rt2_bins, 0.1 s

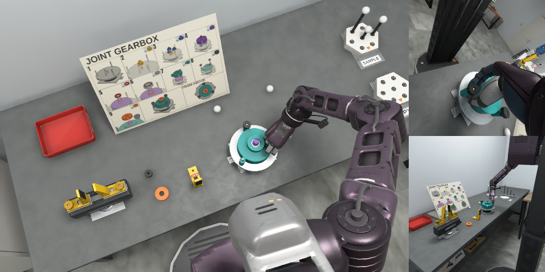R 369 -245 101, 1 0 -100, -53 85 -1, 30, tips 12 18 104, 20 60 105, 5 61 105, -8 33 55, -18 33 48. Base. Camera 101 61 1207, 31 -9 -95, -28 -96 0

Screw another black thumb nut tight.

0 128 128 128 128 128 159 190 128 128 128 128 128 128 128 128 128 128 128 128 128 128 128 128 128 128
